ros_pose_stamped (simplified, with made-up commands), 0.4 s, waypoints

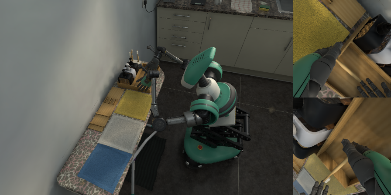R 631 -87 877, 8 100 2, 33 -1 -94, 30, tips 56 104 74, 27 144 97, 4 154 101, -18 145 97, -40 123 85. L 608 10 903, 15 -86 -50, -50 -50 71, 27, tips 55 -104 75, 26 -140 101, 5 -152 104, -18 -145 97, -40 -123 85. Base. Camera 248 995 1903, 23 -61 -76, -95 -30 -5
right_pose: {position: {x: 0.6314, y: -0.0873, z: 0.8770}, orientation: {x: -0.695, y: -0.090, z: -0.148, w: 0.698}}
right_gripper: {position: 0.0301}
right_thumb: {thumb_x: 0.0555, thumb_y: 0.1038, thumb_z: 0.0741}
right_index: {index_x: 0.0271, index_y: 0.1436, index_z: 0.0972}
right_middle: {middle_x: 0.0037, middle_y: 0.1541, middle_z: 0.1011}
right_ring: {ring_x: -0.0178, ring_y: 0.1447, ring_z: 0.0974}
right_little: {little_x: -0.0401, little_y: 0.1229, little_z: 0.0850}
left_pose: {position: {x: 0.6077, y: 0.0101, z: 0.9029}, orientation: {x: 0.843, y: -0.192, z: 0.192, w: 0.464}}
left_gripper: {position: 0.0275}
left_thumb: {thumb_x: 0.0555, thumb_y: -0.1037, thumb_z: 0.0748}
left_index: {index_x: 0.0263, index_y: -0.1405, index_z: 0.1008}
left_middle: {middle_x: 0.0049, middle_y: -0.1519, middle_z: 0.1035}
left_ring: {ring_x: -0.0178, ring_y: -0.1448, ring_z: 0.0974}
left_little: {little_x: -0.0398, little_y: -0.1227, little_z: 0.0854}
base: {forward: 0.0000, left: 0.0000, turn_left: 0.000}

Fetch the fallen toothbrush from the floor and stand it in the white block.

right_pose: {position: {x: 0.6321, y: -0.0868, z: 0.8790}, orientation: {x: -0.683, y: -0.091, z: -0.148, w: 0.710}}
right_gripper: {position: 0.0142}
right_thumb: {thumb_x: 0.0554, thumb_y: 0.1037, thumb_z: 0.0742}
right_index: {index_x: 0.0268, index_y: 0.1433, index_z: 0.0977}
right_middle: {middle_x: 0.0039, middle_y: 0.1410, middle_z: 0.1138}
right_little: {little_x: -0.0400, little_y: 0.1226, little_z: 0.0853}
left_pose: {position: {x: 0.6077, y: 0.0090, z: 0.9002}, orientation: {x: 0.835, y: -0.194, z: 0.191, w: 0.478}}
left_gripper: {position: 0.0130}
left_thumb: {thumb_x: 0.0552, thumb_y: -0.1033, thumb_z: 0.0753}
left_index: {index_x: 0.0266, index_y: -0.1435, index_z: 0.0967}
left_middle: {middle_x: 0.0049, middle_y: -0.1420, middle_z: 0.1134}
left_ring: {ring_x: -0.0179, ring_y: -0.1446, ring_z: 0.0978}
left_little: {little_x: -0.0399, little_y: -0.1227, little_z: 0.0853}
